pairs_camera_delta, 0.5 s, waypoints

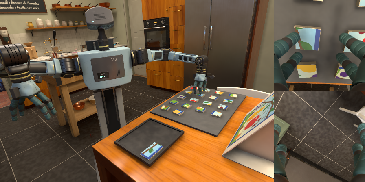R -382 88 599, 9 93 37, 99 -6 -10, 112, tips 19 -66 131, 19 66 131, -19 66 131, -19 -66 131. L 457 -2 1166, 8 93 35, -64 32 -70, 58, tips 19 37 131, 19 -37 131, -19 -37 131, -19 37 131. Base. Camera 526, -9 -93 -36

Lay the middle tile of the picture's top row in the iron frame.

R: position x=+0 y=+0 z=+0 index index_x=+0 index_y=+0 index_z=+0 middle middle_x=+0 middle_y=+0 middle_z=+0 ring ring_x=+0 ring_y=+0 ring_z=+0 | L: position x=+16 y=-4 z=+20 rotation rx=+1.1 ry=+5.1 rz=+1.6 grip=+1 thumb thumb_x=+0 thumb_y=-1 thumb_z=+0 index index_x=+0 index_y=+0 index_z=+0 middle middle_x=+0 middle_y=+0 middle_z=+0 | base forward=+0 left=+0 turn_left=+0.0
